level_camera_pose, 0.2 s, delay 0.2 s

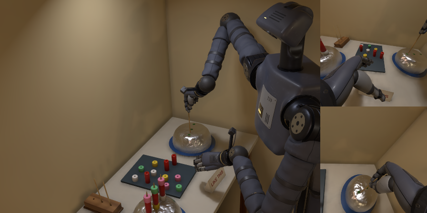R 73 868 1556, -15 99 7, -37 -12 92, 0, tips 15 41 124, 16 57 126, 4 54 125, -10 40 66, -22 39 60. L 147 981 1287, 7 75 66, 99 0 -11, 96, tips 15 12 123, 21 -106 124, 4 -106 125, -13 -107 122, -28 -104 102. Camera 1907, -3 48 88, 100 7 0
R518717639485599507463488592000t500500500i500500500m500500500r500500500l500500500 L537745572507575566599500489096t500500500i500500500m500500500r500500500l500500500

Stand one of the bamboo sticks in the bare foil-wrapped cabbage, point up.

R518718640483598509463485592000t500502499i500499499m500499500r500501500l501499500
